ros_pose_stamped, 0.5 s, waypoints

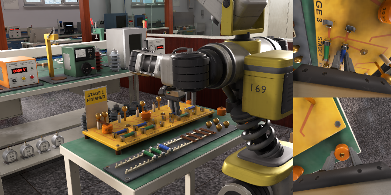R 572 -392 16, 0 0 -100, 97 -25 0, 43. L 453 -150 43, 0 -18 -98, 100 1 0, 13. Base. Camera -460 820 483, 73 -63 -27, -66 -75 -3
right_pose: {position: {x: 0.5717, y: -0.3918, z: 0.0156}, orientation: {x: -0.790, y: -0.613, z: 0.001, w: 0.001}}
right_gripper: {position: 0.0426}
left_pose: {position: {x: 0.4532, y: -0.1500, z: 0.0430}, orientation: {x: 0.702, y: 0.707, z: -0.063, w: 0.062}}
left_gripper: {position: 0.0125}
base: {forward: 0.0000, left: 0.0000, turn_left: 0.000}

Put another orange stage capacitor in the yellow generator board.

right_pose: {position: {x: 0.5717, y: -0.3916, z: 0.0195}, orientation: {x: -0.790, y: -0.613, z: 0.001, w: 0.001}}
right_gripper: {position: 0.0327}
left_pose: {position: {x: 0.4536, y: -0.1496, z: 0.0490}, orientation: {x: 0.702, y: 0.707, z: -0.063, w: 0.062}}
left_gripper: {position: 0.0236}
base: {forward: 0.0001, left: 0.0000, turn_left: 0.000}
